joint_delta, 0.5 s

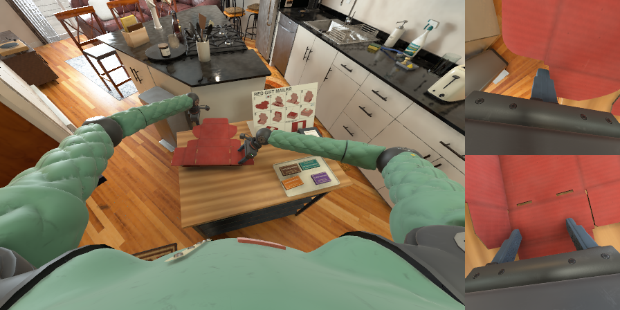R joints 50 45 -82 105 76 -48 -35, 661 -73 18, 3 56 -83, 100 -5 0, 81. L joints 66 26 -86 58 73 -71 -57, 957 203 0, 4 0 -100, -100 4 -4, 0. Torso joints 829. Base. Head -3 54. Camera 135 -4 778, 58 -3 -82, -5 -100 0

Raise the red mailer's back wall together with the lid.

R498495495493492498503501 L524541514589499453539500 T499 B500500500 E501499
